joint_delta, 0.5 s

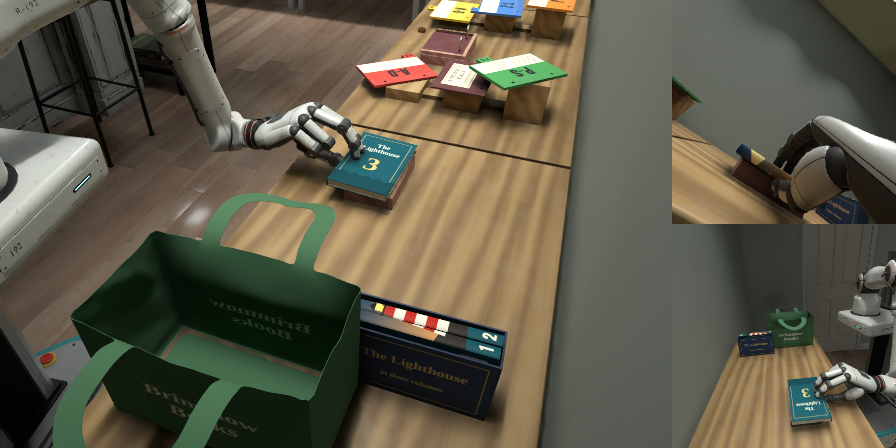R joints -65 73 90 114 -117 23, 565 419 45, 87 -19 -46, 45 -11 89, 15, tips 21 50 176, 34 86 178, 9 87 178, -14 57 87, -30 57 78. Torso joints 572. Base. Camera 728 -477 631, -16 75 -65, 98 21 0

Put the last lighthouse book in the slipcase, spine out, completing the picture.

R503409572469564448485t504533487i497483494m499482492r499502494l500502495 B500500500
